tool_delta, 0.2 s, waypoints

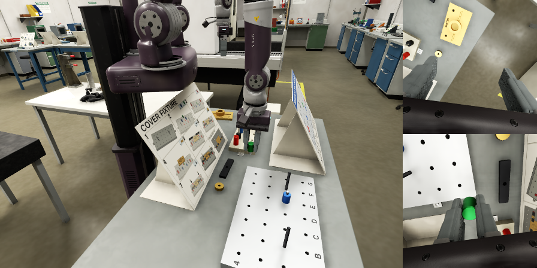R 146 388 593, 0 100 1, -94 -1 33, 21. L 101 187 1171, -1 100 0, -1 0 100, 94. Base. Camera 521, -2 49 87, 100 4 0

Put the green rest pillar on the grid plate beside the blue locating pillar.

R551477500500502501480 L500500500500499501500 B500500500
